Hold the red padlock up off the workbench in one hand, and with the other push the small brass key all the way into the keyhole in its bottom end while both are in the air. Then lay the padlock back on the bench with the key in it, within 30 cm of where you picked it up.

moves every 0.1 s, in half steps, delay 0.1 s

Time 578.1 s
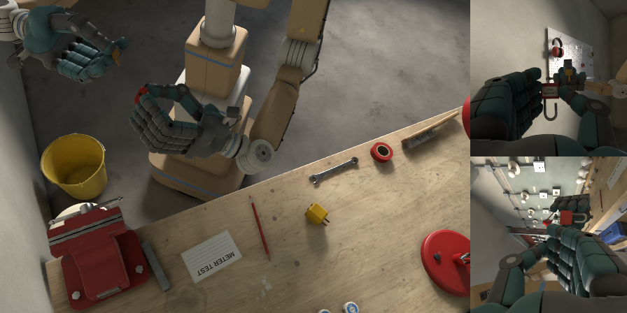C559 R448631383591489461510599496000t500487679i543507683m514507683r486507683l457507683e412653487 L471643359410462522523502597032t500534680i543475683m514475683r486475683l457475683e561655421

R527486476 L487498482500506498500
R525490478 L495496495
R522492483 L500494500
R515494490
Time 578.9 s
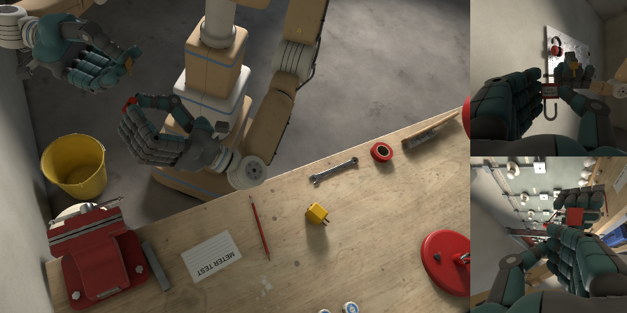C559 R455629375591489461510599496000t500487679i543507683m514507683r486507683l457507683e417654479 L467643353411463527528503596032t500534680i543475683m514475683r486475683l457475683e556649411

hold
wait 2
L503494506
R501496504
hold
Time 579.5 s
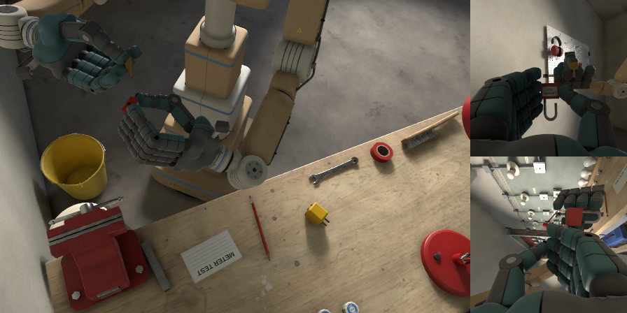C559 R455629375591489461510599496000t500487679i543507683m514507683r486507683l457507683e417654479 L467643354411463527528502596032t500534680i543475683m514475683r486475683l457475683e557649411

hold
hold
R500500488497498496500
R498502470495496491500
R497504452494496485500
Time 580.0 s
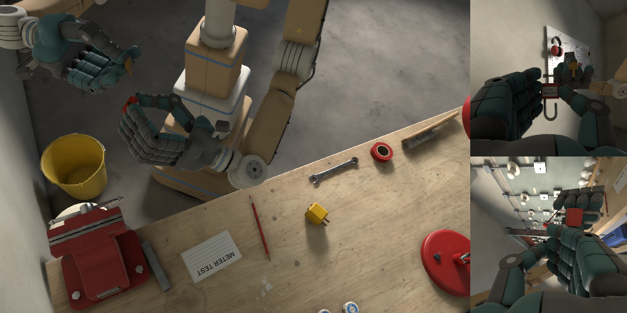C559 R455629375591488461511599495000t500487679i543507683m514507683r486507683l457507683e418653478 L467643354411463527528502596032t500534680i543475683m514475683r486475683l457475683e557649412

R496506442492496483500
R501506447492496483500
R505506461494498487500
R509504477497500492500
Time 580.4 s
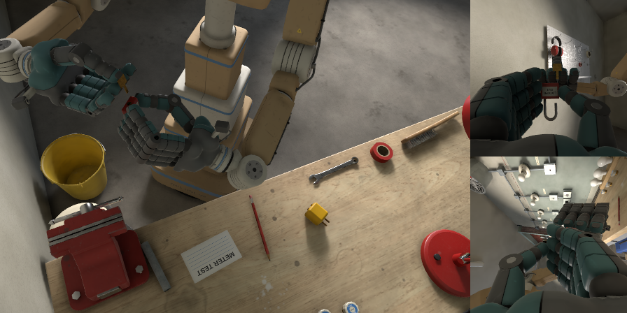C559 R454631363590474466524597490000t500487679i543507683m514507683r486507683l457507683e420649465 L467643353411463527528502596032t500534680i543475683m514475683r486475683l457475683e557649412

R509502489497500496500
hold
R502498502502502500500
hold
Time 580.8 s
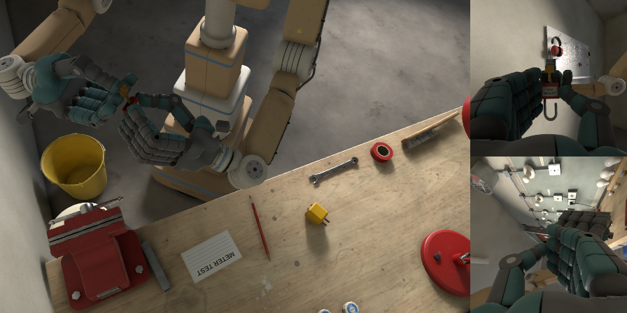C559 R456632359589469468528595488000t500487679i543507683m514507683r486507683l457507683e422646460 L467643354411463527528502596032t500534680i543475683m514475683r486475683l457475683e557649412

hold
R501500504
R499502506
R499502506
